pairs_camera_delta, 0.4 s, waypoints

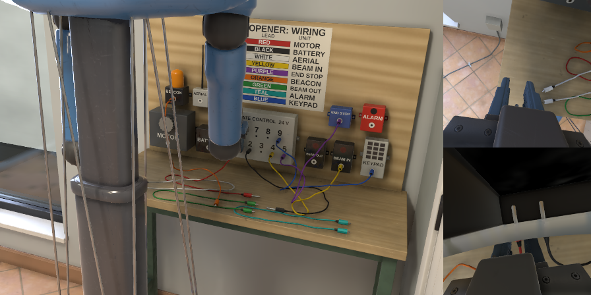R 59 -1 1764, 12 72 68, 94 14 -31, 24. L -396 -62 1660, 11 75 65, 94 14 -32, 26. Base. Camera 699, 3 -94 -34

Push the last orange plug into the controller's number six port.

R: position x=+7 y=-12 z=-55 grip=+3 | L: position x=+58 y=+13 z=-24 rotation rx=-0.6 ry=+16.7 rz=+6.1 | base forward=+0 left=+0 turn_left=+0.0
